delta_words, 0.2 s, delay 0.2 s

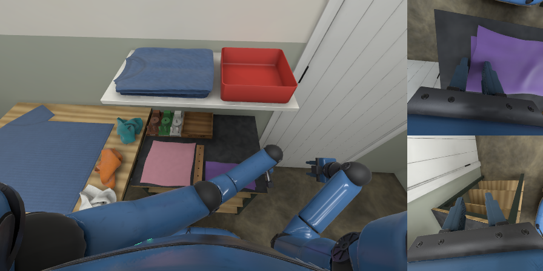R 480 684 307, 3 88 48, -4 48 -88, 38. L 246 779 310, -9 100 0, -99 -9 9, 29. Head 3 54. Camera 794, 0 81 58, 100 0 0

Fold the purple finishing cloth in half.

R right 0 L down 4 E501500
